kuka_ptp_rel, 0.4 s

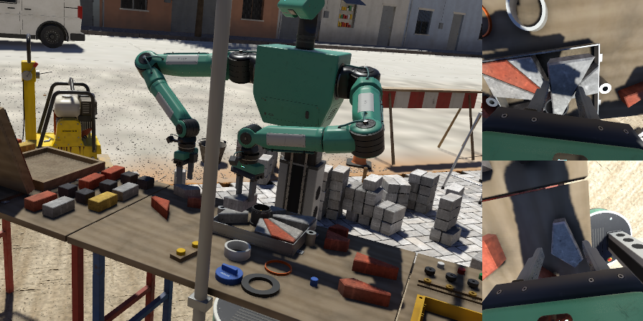R joints 73 77 -123 134 -131 60 -21, 300 -352 74, 0 0 -100, -100 0 0, 69. L joints 74 18 -98 106 -108 82 71, 467 -9 143, 0 0 -100, -31 -95 0, 47. Torso joints 810. Base. Camera 1891 610 748, -87 -39 -30, -44 89 9

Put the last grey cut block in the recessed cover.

R: PTP_REL {A1 -0.06, A2 0.06, A3 -0.03, A4 -0.20, A5 0.03, A6 -0.21, A7 -0.20}
L: PTP_REL {A1 -2.85, A2 -1.32, A3 -1.93, A4 -3.41, A5 -3.17, A6 -2.31, A7 -0.54}
L: GRIP(36.8)
